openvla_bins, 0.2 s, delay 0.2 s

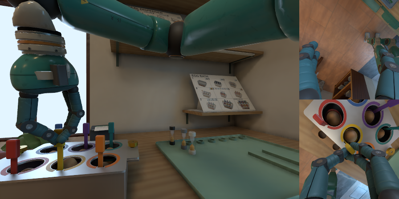R -175 69 242, -3 96 26, 51 -21 84, 0, tips 0 -8 144, 12 10 147, -12 -2 142. L -429 -12 -330, 0 100 0, 70 0 72, 126, tips 0 75 145, 12 -74 147, -12 -74 147. Base. Head -46 0. Camera 230, 0 -100 0

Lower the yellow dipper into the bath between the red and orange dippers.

128 132 128 128 128 128 0 128 128 128 128 128 128 128 128 128 128 128 128 128 128 128 255 128 128 128 128 128 128 128 128 128 128 128 128 128 128
